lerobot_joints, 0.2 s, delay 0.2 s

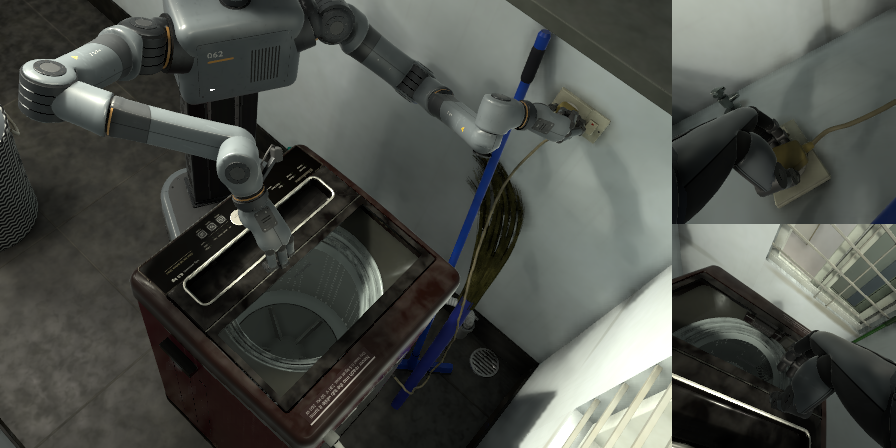R joints 109 71 -93 119 86 -58 56, 574 -86 1093, -8 -2 -100, 94 33 -8, 32, tips 17 23 123, 26 71 125, 6 71 124, -15 71 121. L joints 19 49 10 97 -26 -91 -24, 473 657 1149, -45 86 -24, -89 -45 4, 36, tips 17 -19 123, 26 -70 125, 6 -74 125, -14 -43 56. Torso joints 630. Base. Camera 1130 -338 2262, -42 29 -86, 36 92 14
{"right_j1.pos": 108.8, "right_j2.pos": 71.1, "right_j3.pos": -93.3, "right_j4.pos": 119.1, "right_j5.pos": 85.7, "right_j6.pos": -58.4, "right_j7.pos": 56.3, "right_grip.pos": 33, "right_thumb_x.pos": 16.9, "right_thumb_y.pos": 22.8, "right_thumb_z.pos": 123.0, "right_index_x.pos": 25.7, "right_index_y.pos": 70.6, "right_index_z.pos": 124.5, "right_middle_x.pos": 5.6, "right_middle_y.pos": 71.1, "right_middle_z.pos": 124.2, "right_ring_x.pos": -14.7, "right_ring_y.pos": 71.1, "right_ring_z.pos": 120.9, "left_j1.pos": 19.3, "left_j2.pos": 49.1, "left_j3.pos": 9.6, "left_j4.pos": 96.7, "left_j5.pos": -25.8, "left_j6.pos": -91.4, "left_j7.pos": -23.6, "left_grip.pos": 38, "left_thumb_x.pos": 17.4, "left_thumb_y.pos": -19.0, "left_thumb_z.pos": 123.3, "left_index_x.pos": 25.6, "left_index_y.pos": -70.3, "left_index_z.pos": 124.8, "left_middle_x.pos": 5.6, "left_middle_y.pos": -73.5, "left_middle_z.pos": 124.6, "left_ring_x.pos": -13.6, "left_ring_y.pos": -42.9, "left_ring_z.pos": 56.1, "t1.pos": 629.6, "forward.pos": 0.0, "left.pos": 0.0, "turn_left.pos": 0.0}

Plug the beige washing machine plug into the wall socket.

{"right_j1.pos": 109.3, "right_j2.pos": 70.5, "right_j3.pos": -93.1, "right_j4.pos": 119.4, "right_j5.pos": 85.3, "right_j6.pos": -58.9, "right_j7.pos": 57.3, "right_grip.pos": 33, "right_thumb_x.pos": 17.0, "right_thumb_y.pos": 22.6, "right_thumb_z.pos": 122.9, "right_index_x.pos": 25.6, "right_index_y.pos": 70.7, "right_index_z.pos": 124.5, "right_middle_x.pos": 5.6, "right_middle_y.pos": 71.0, "right_middle_z.pos": 124.2, "right_ring_x.pos": -14.8, "right_ring_y.pos": 71.0, "right_ring_z.pos": 120.9, "left_j1.pos": 16.9, "left_j2.pos": 49.8, "left_j3.pos": 12.5, "left_j4.pos": 96.6, "left_j5.pos": -25.1, "left_j6.pos": -89.1, "left_j7.pos": -23.8, "left_grip.pos": 22, "left_thumb_x.pos": 23.1, "left_thumb_y.pos": -68.9, "left_thumb_z.pos": 101.3, "left_index_x.pos": 23.7, "left_index_y.pos": -41.9, "left_index_z.pos": 114.6, "left_middle_x.pos": 5.6, "left_middle_y.pos": -47.9, "left_middle_z.pos": 114.4, "left_ring_x.pos": -13.4, "left_ring_y.pos": -42.5, "left_ring_z.pos": 56.5, "t1.pos": 630.0, "forward.pos": 0.0, "left.pos": 0.0, "turn_left.pos": 0.0}
